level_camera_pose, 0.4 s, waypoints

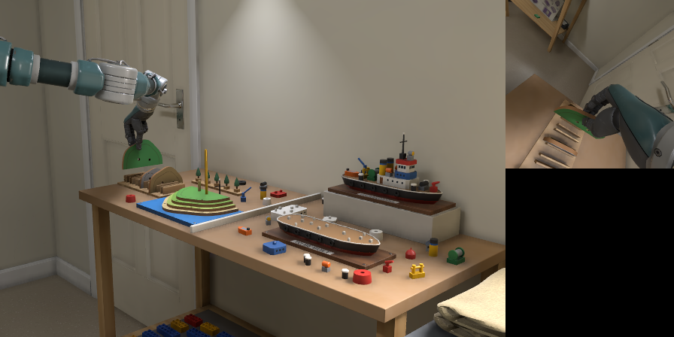R -370 347 1929, 7 100 2, -69 3 73, 1, tips 16 37 124, 23 53 125, 7 53 126, -10 41 58, -21 40 53. Base. Camera 1279, 0 21 98, 100 0 0
R407587732507600502431503573001t500500500i500500500m500500500r500500500l500500500 B500500500

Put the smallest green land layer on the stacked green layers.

R415569715530595504423522560000t508548467i494475486m497473482r500501498
